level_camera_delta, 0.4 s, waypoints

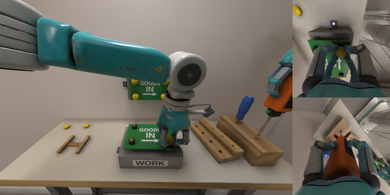R 390 108 250, -1 100 -1, -100 -1 1, 34, tips 0 -22 122, 24 0 122, 0 26 122, -24 0 122. L 74 247 222, 0 100 7, 70 5 -71, 22, tips 0 17 122, 18 0 123, 0 -18 122, -17 0 123. Base. Head 0 25. Camera 348, 0 42 91, 100 0 0

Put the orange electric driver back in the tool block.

R500499500500500500485t500539468i453501456m500451453r547500454 L500502500492500500485t500493497i488501495m500510496r513501494 B500500500 E500500
